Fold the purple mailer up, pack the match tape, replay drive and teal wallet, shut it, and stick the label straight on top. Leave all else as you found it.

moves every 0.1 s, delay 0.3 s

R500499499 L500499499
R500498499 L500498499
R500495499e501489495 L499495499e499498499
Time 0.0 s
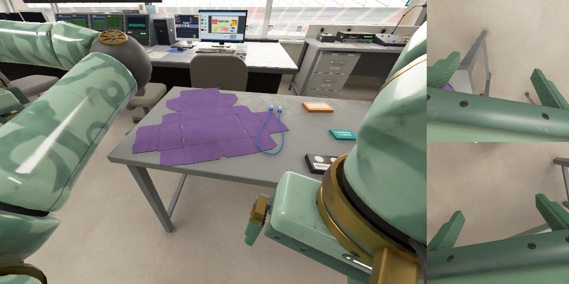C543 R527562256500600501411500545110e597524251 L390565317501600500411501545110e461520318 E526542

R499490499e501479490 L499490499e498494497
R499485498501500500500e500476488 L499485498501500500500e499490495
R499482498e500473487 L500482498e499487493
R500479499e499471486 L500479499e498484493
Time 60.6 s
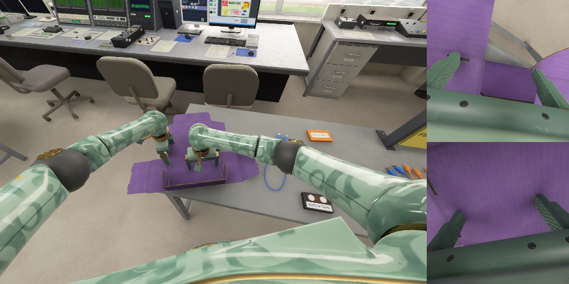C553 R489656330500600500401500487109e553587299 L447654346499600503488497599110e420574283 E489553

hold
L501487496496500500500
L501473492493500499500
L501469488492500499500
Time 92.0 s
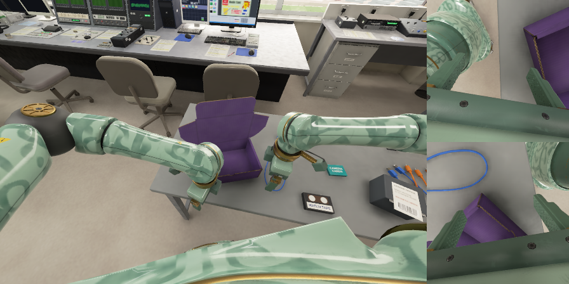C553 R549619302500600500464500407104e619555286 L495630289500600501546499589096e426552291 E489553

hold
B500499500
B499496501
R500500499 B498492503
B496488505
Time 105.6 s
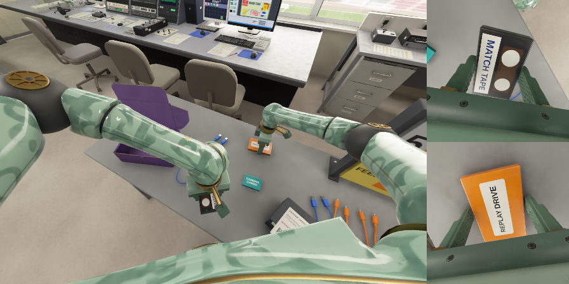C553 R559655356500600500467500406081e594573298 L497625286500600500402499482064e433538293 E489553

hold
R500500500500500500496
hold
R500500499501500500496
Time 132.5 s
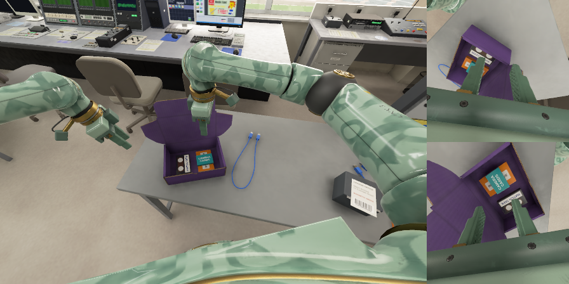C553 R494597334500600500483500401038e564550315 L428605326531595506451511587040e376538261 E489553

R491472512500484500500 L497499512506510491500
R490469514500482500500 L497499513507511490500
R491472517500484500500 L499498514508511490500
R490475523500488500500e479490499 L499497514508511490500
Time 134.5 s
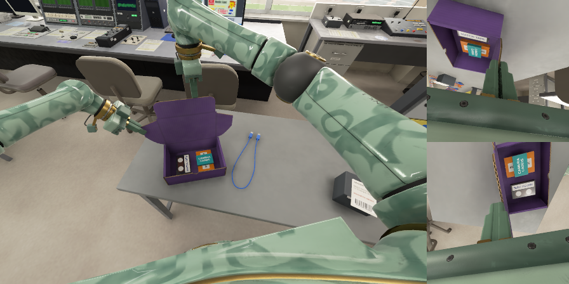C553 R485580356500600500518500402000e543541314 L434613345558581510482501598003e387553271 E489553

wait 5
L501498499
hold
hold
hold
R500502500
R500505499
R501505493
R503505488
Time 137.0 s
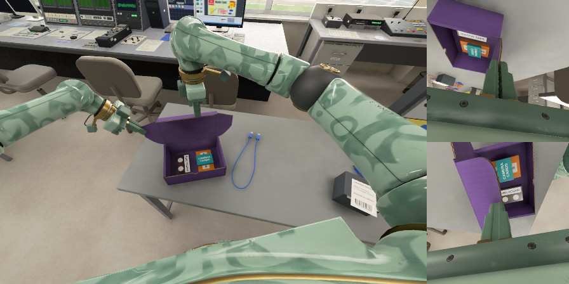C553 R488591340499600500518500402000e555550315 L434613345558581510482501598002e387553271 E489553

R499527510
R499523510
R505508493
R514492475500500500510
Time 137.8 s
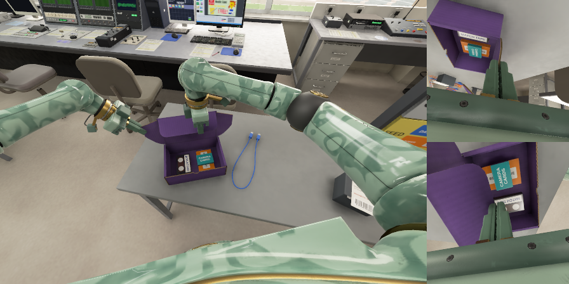C553 R490606337499600500518501402010e559560313 L434613345558581510482501598002e387553271 E489553

R543489514498500504500
R533492520497500508518
R523493526497500513500
R515495531497501516507
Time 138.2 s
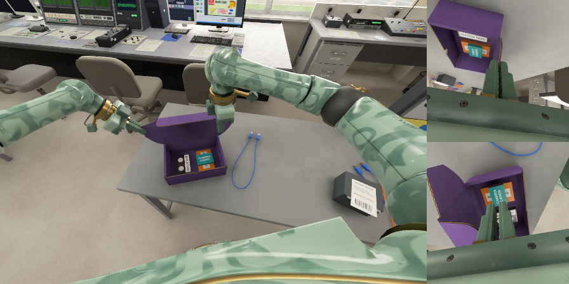C553 R512599337498600500518501402019e581557310 L434613345558581510482501598002e387553271 E489553

R508498536497501514500
R502504538498500510500
R494516530499500505500
R488527520
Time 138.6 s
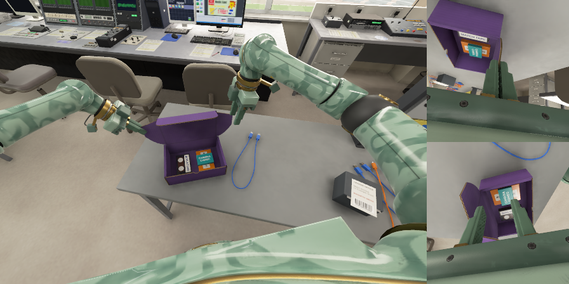C553 R521596349478597496518500402039e587561307 L434613345558581510482501598002e387553271 E489553

R488529509
R491525501
R495514498
hold
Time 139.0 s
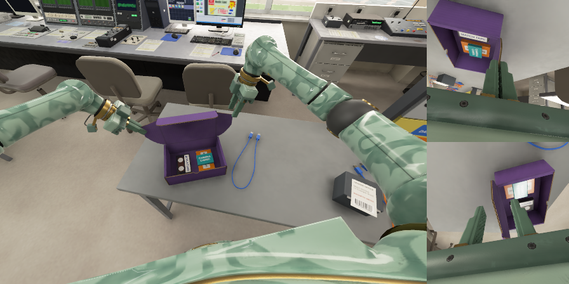C553 R519603360471595493518499402039e580564309 L434613345558581510482501598002e387553271 E489553

hold
R500500499500500500460
hold
hold
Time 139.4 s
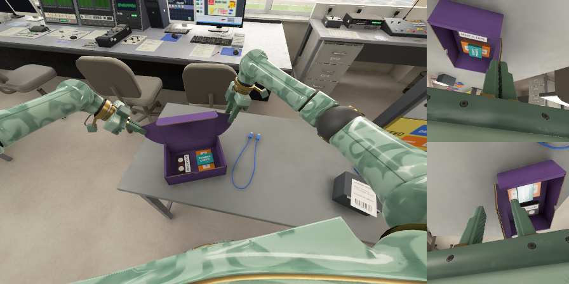C553 R517610361471596494518499402039e577568308 L434613345558581510482501598002e387553271 E489553

R500499500
hold
hold
hold
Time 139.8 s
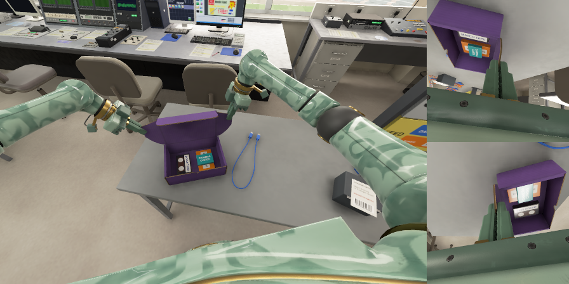C553 R517610361471596494518499402002e577568308 L434613345558581510482501598002e387553271 E489553

hold
hold
hold
R501498499
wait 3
R500499498501507500500 L501500496500495500500
R500499496501514500500 L501500493501491500500
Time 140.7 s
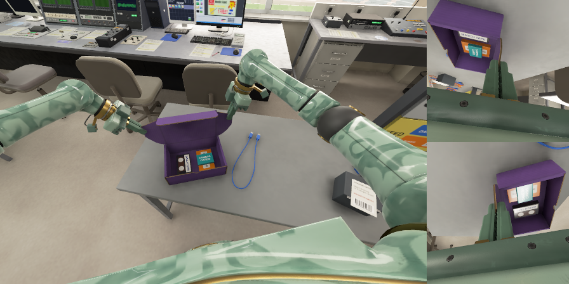C553 R517610361472596494518499402002e577568308 L434613345558581510482501598002e387553271 E489553

R500499493501517500500 L502499492501490500500
R500499491500518500500 L502499492500489500500
R500499491500519500500e511506494 L503499492500486500500
R499499490500519500500 L504499491500483500500
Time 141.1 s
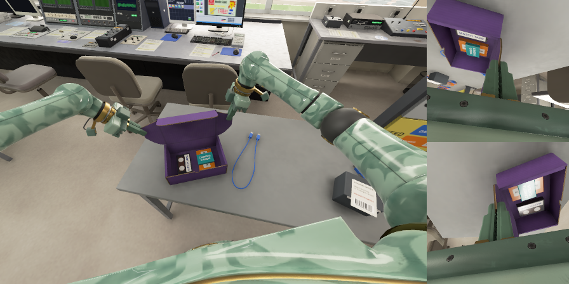C553 R517610359471596500501500400002e581569306 L435613343556581517471500596002e383552266 E489553

R498499490500519500500 L505499490499481500500
R497499490499519500500 L506500491499481500500e492488491
R497499491499519500500 L506500492499481500500e494487494
R496499491500518500500 L506500492499482500500
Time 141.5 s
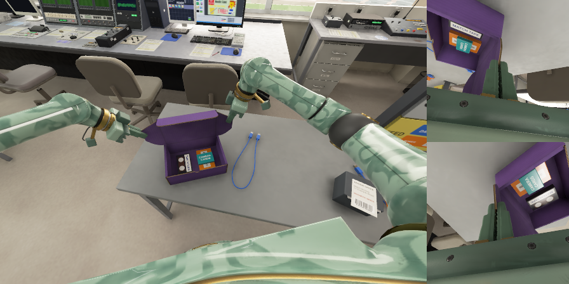C553 R517610356472596508475501403002e585570304 L436613340551581529451499587002e378550261 E489553

R495499491500518500500 L507500492500482500500
R494499491500519500500 L507500493500481501500
R494499492500519500500 L508500494499482500500
R494499493499518500500 L509500495499482500500
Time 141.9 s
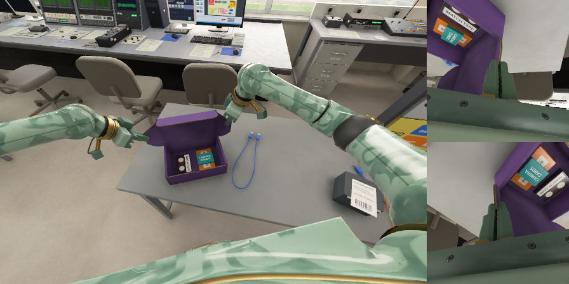C553 R515610352476596517445501416002e588571303 L439613336539581544425500567002e375545258 E489553

R493499494499518500500 L509500496500481500500
R492499494500518500500 L509500497500481501500
R492499494500518500500 L509499497500482500500
R492499494500518500500 L510499498500482500500
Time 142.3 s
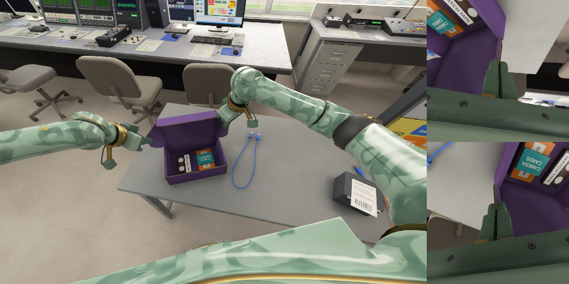C553 R512610349480596522426500433002e587570304 L442613334527581552411501546002e376546258 E489553

R491499495500518500500 L510499499500482501500
R491499496500518500500 L510499499500482501500
R491499496500518500500 L510499500500482500500
R491500496501517500500 L510499501501482500500
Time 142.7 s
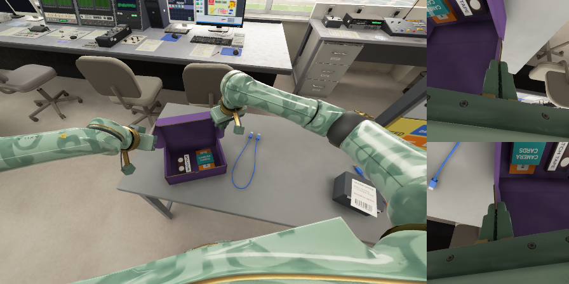C553 R509610347488596527409500458002e583569305 L446613333511581558402501518002e379549263 E489553

R495503492507510501500 L510499502501482501500e523502521
R500507487514502503500 L510500501501484501500
R503510485517499503500e515521485 L508503495506490501500
R503513485517499502500 L505506489511497502500
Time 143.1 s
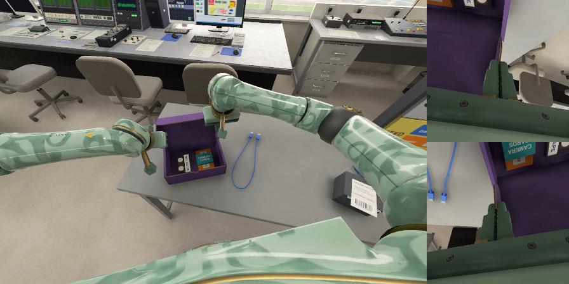C553 R506610345495595530401500483002e577568308 L450613333494581559401501488002e387552271 E489553

R502515486517499502500 L503509487514500503500
R502516488516499502500 L503510488514501503500
R503517489515499502500 L505510488515501503500
R503518490515500502500 L505511489515501503500e507523495
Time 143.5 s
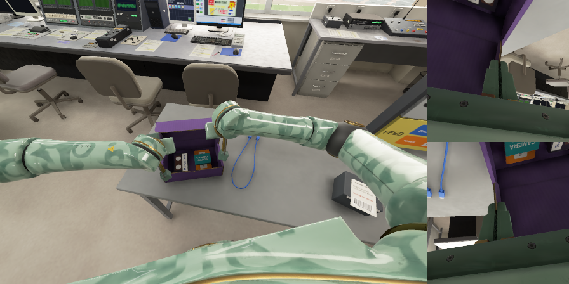C553 R507614339489582556401498484002e584577301 L453616330483569571403501476002e394559275 E489553

R503519490514500502500 L504512490515501503500
R502520491514500501500 L504512491515501503500e507528489
R502521492514500501500 L504513492515501503500e507531484
R502520493513500501500 L504513493515502503500e508530483
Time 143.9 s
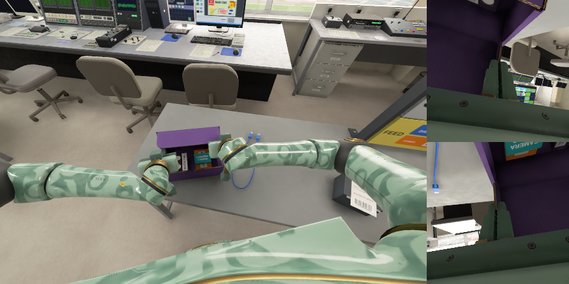C553 R508620334485564575402497483002e588585294 L453621325479548585403502476002e397571272 E489553

R501514496507500500500 L504514493515502503500e509528483
L504513494514502503500e509525484
R500504500 L503507496510502503500
hold
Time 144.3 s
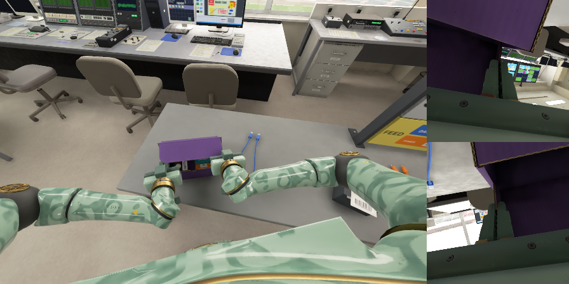C553 R508626331483546587402497483002e589590288 L454628322478527594403503476003e400584264 E489553

hold
hold
R500503499497499498518
hold
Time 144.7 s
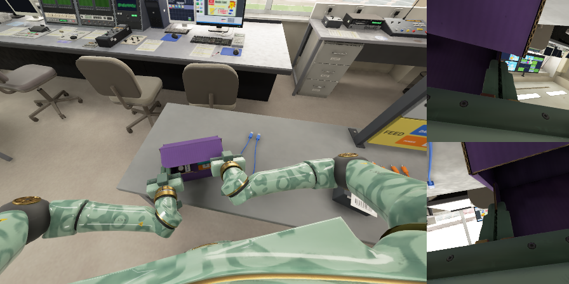C553 R508626331484546587401497483002e589590288 L454630320478520596403504477003e402588261 E489553

hold
hold
R501498496
R502493489500500500500
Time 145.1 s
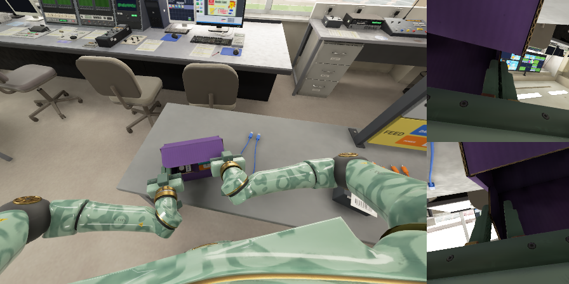C553 R508627331484548586402498482020e589590288 L455630320479519596403503478002e402588262 E489553

R504491484
R504490483e503503495
R509493489498497498500e511492500 L500500500
R519498499495491495500e527475506
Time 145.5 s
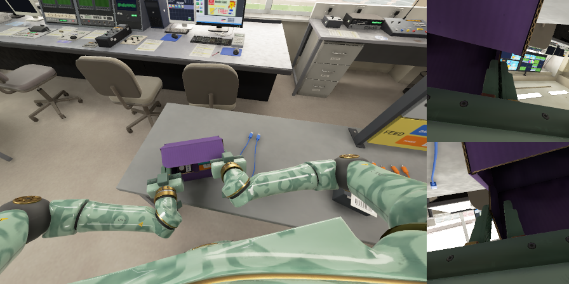C553 R509625328483549586402498482020e589590287 L455630320479518596402503478002e402588262 E489553

R526501506493487493500e536462509
R526500509492486492500e535458508
R520497509492486492500
R512495508492486492500
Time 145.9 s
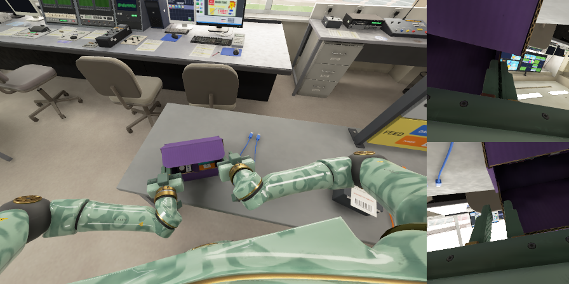C553 R516623325477555580404503471020e600582288 L455630321479519596402503478002e402588262 E489553

R507494506492486492506
R505494506492486492500
R503493506492486492500
R502492506492486492500
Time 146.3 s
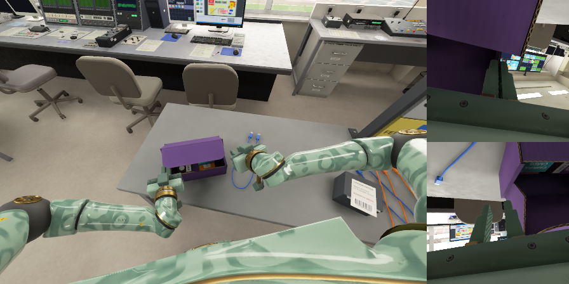C553 R522622328469566569412509453020e608569290 L455630321479519596402503478002e402588262 E489553

R502491507492486492506
R501490507493486493500e498475509
R501490506493485493500
R502491506492486492500
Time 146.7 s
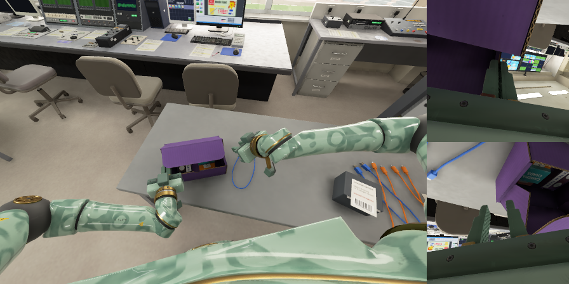C553 R524619331465577553426512434032e612558292 L455630321479519596402503478002e402588262 E489553

R501491506492486492506
R499490505492486492500
R499490503492486492508
R497489502492485492500
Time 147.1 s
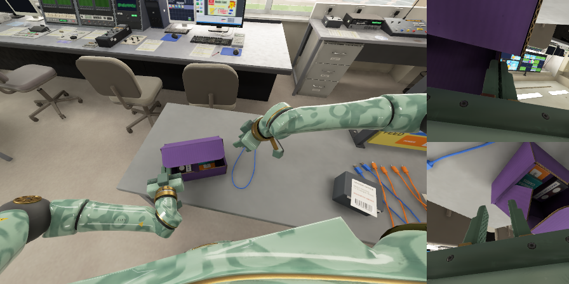C553 R524614335465587533446510417038e610546297 L455630321479519596402503478002e402588262 E489553

R495487502492486492514
R493485501492486492500
R491485499492486492514
R489484497493486492500
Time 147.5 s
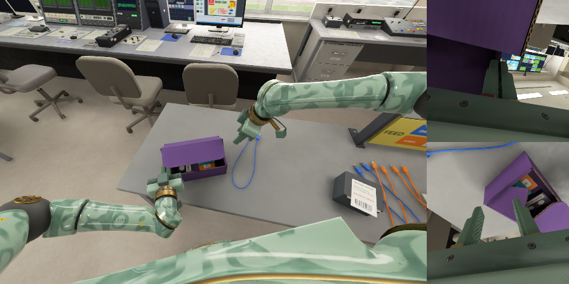C553 R523610336470594517464505407058e606541300 L455630321479519596402503478002e402588262 E489553

R487485496493486492514
R487487496492486492500
R480490493492486492506
R468493489493487492500
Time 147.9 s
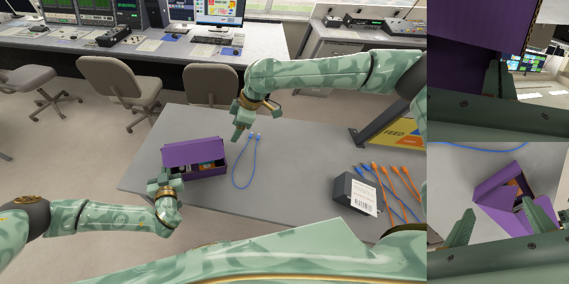C553 R518602335481598498488496401088e594534308 L455630321479519596402503478002e402588262 E489553

R459497485493488493506
R455500482493488493500
R459508483495489494500
R466518486496491496500
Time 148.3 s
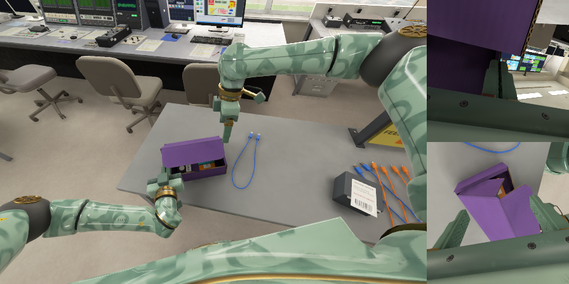C553 R505599331494599484507484402100e574531315 L455630321479519596402503478002e402588262 E489553

R478524491497494497500
R491526496
R497522502503500501473e498510499
R499515508509500503500
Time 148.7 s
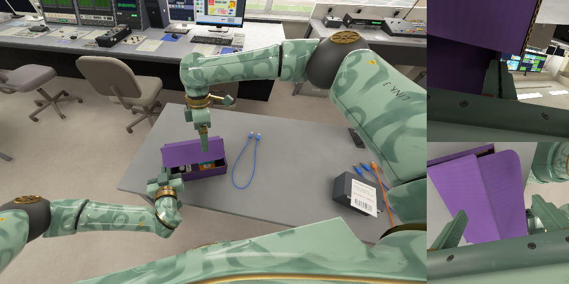C553 R490606325505597476519476405100e554536316 L455630321479519596402503478002e402588262 E489553

R499509509514500503469
R499506506516500503500
R500505505517500504493
R500505504517500504500
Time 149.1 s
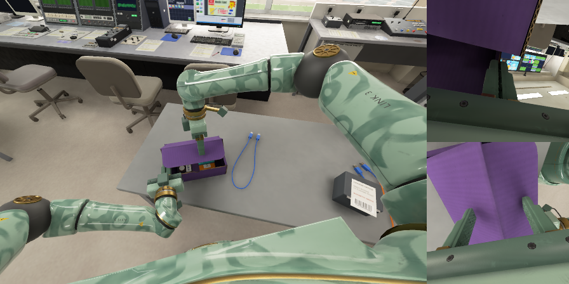C553 R488614328503599488520488403067e554539316 L455630321479519596402503478002e402588262 E489553

R500504504517500504492
R499503504518500504500
R499503505518500504491
R499503506517500504500
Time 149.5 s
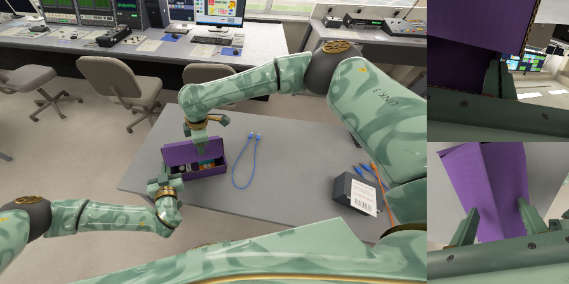C553 R488616330498599511520511403052e557538316 L455630321478519596403502478002e402588262 E489553

R499502506516500503491
R499502505514500503500
R499501504509500502497
R500501502504500501500
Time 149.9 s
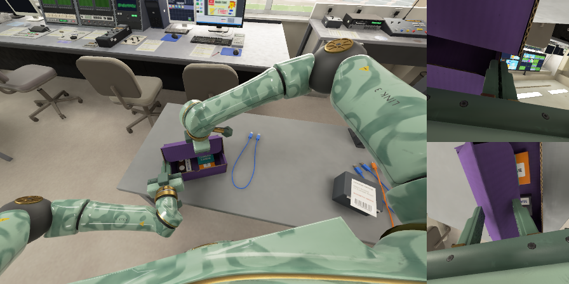C553 R488617332492592539518540410035e558537316 L455630321478518596403502477002e402588262 E489553

hold
hold
L501499499501501499514
hold
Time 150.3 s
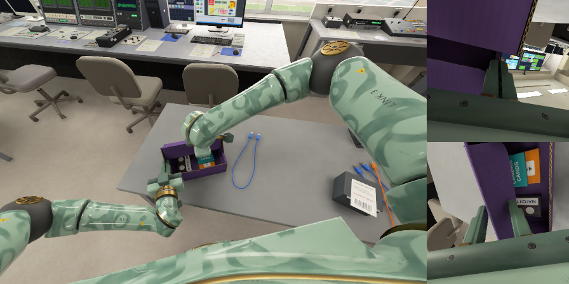C553 R487617332490588546518547414033e558538316 L455630321478518596403502477002e402588262 E489553

L500499499e498503496
L500499500
L501499498
L503498490
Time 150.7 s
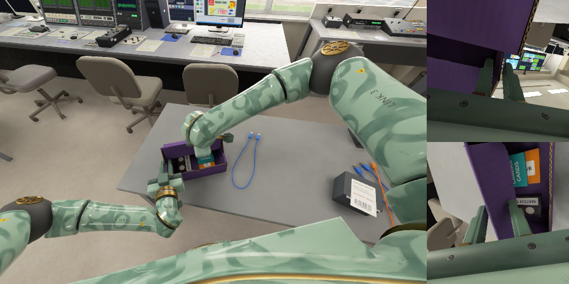C553 R487617333490588546518547414033e558538316 L455630321478518596403502477016e402588262 E489553

L504496480
L505495476
R500502500 L503496477
R501507495500500499500 L488499483497500499500
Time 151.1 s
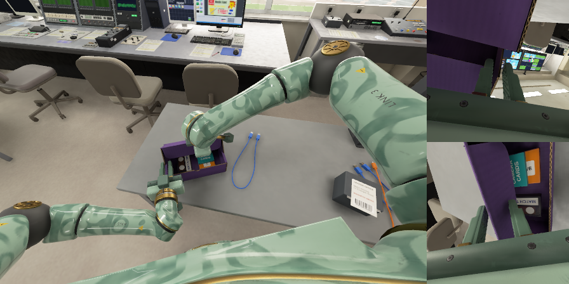C553 R487617333490588546518548414033e558538316 L456629316479518596403503478016e401591258 E489553

R503512491 L473501490492500498494
R503515490504500500500 L466501496488500498500
R502515492508500501500 L467499499486500498500e469469497
R501515493508500502500 L476498501485500497500e475470501
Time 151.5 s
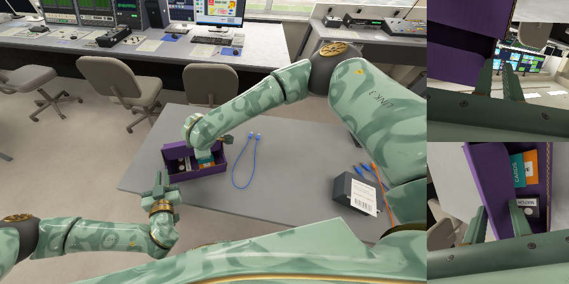C553 R488619331490588547518548414033e557539316 L451628308479524595403503478010e394590252 E489553

R502515493506500502500e492512499 L484498503484500497500e481473503
R502515493 L488498505483500497500e485475503
R502513494498500499500 L489496505484500497497e486474503
R502511495491501497500 L490496505484501497500e488473503
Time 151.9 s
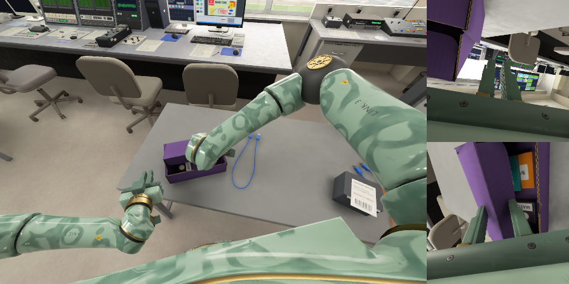C553 R489625327488581557517558420033e554544316 L440627309481545587402502478010e383577252 E489553

R502509495485501496509 L490496506483501497500e489473503
R502509494482500496500 L489495506483500497500e489473503
R502510493481500496517 L489495505484500497500e491475502
R503510492481500496500 L489495505484500497500
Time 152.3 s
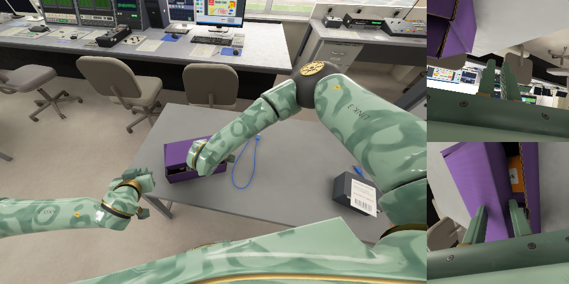C553 R489629325490586550517551416034e554546316 L436626311484564575402501479010e379568253 E489553

R502509490482500496512 L489495504483501497495
R502508490482500496500 L490494504483501497500
R502506491483500496500 L491494504484500497500
R501505494489500498500 L495496502490500498500
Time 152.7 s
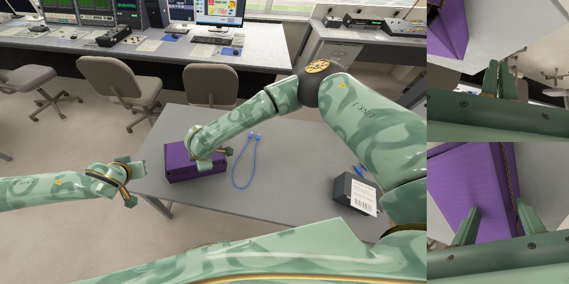C553 R490634321496598522520522405068e555546316 L430624314489583554402500479000e375555254 E489553

R500505498 L499498500497500499500
R500505499
R500505499
R500504499
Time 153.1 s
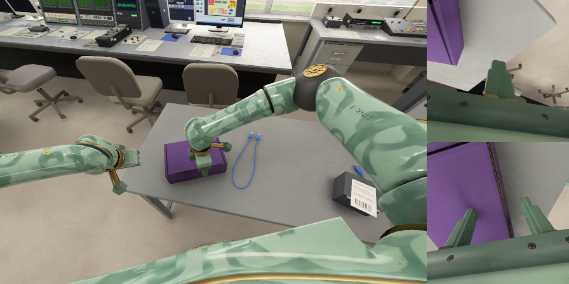C553 R490636319499600505521505402068e555548315 L428622315492591541402500480000e374550255 E489553

hold
hold
hold
hold
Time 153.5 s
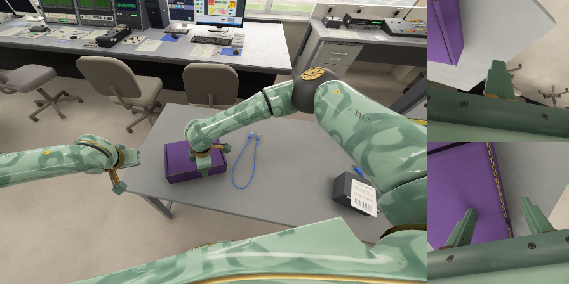C553 R490638319499600505520506402068e555549315 L428622315492591541402500480000e374550255 E489553

L500500500
hold
L500500500
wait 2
R502486500505500502500
R505472501511500504500
R512472501515499505500
R520480498516499506492
R527489496516499507500
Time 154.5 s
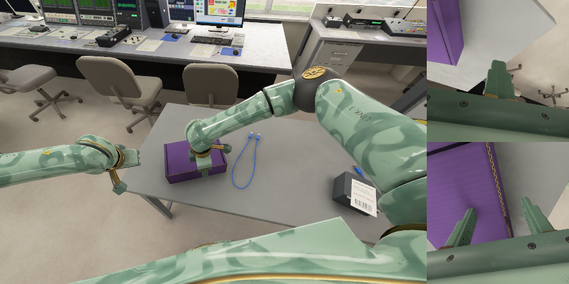C553 R491634319496599511520511403068e558544316 L428622315492591541402500480000e374550255 E489553

R533496494516499506495
R535500492516500506500
R536501492517500507495
R536501492516499507500e546530484
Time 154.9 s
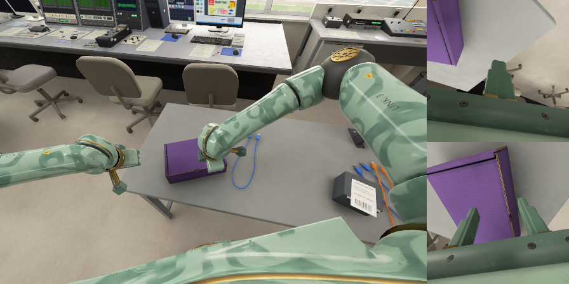C553 R501626318487593535519537409056e571541315 L428622315492591541402500480000e374550255 E489553

R536501492516499506496e553538475
R536501493517499506500e553537467
R537501492517499507495e553531460
R538501492517500507500e550524456
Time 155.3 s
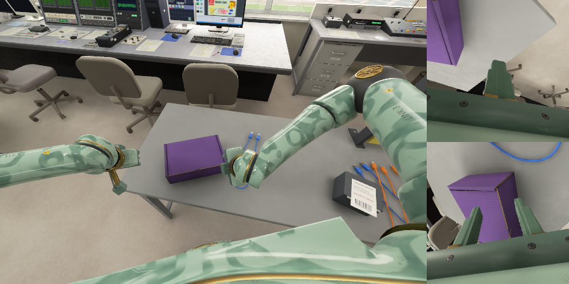C553 R517626314478580556515559421047e591553308 L428622315492591541402500480000e374550255 E489553

R538501492517500506496e545515454
R538501491517499506500e540507454
R538501491517499506492e534503456
R536500491517499506500e528500460
